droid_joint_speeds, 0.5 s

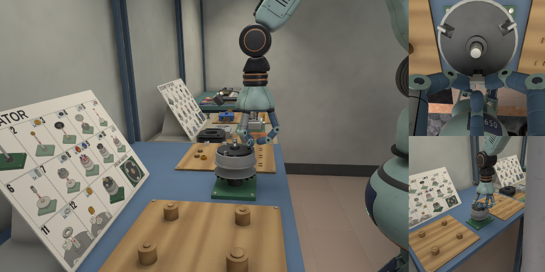R joints -17 10 127 1 36 118, 340 121 114, -1 5 -100, -20 -98 -4, 16, tips 0 -17 133, 16 9 132, -11 6 131. Torso joints 287. Base. Camera 97 789 342, 48 -83 -27, -87 -49 -4

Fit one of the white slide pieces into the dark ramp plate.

[0.01, 0.02, 0.00, 0.00, -0.02, 0.00, 0.91, 0.000, 0.000, 0.000, 0.000, 0.000, 0.000, 0.000, 0.000, 0.000, 0.000, 0.000, 0.000, 0.000]
